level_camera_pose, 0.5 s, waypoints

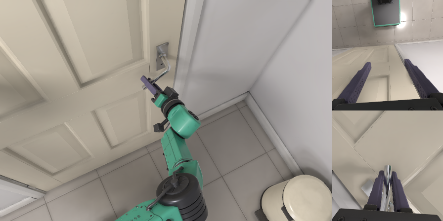R -25 901 462, -52 36 78, -67 -74 -10, 16. L -459 660 115, 0 100 0, -89 0 -46, 80. Camera 1863, 4 93 37, 100 -4 0
R494725366448536578433426490016 L385665279500600500411500454080

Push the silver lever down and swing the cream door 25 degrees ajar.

R506726320472537589435425510000 L386665279500600500411500454080
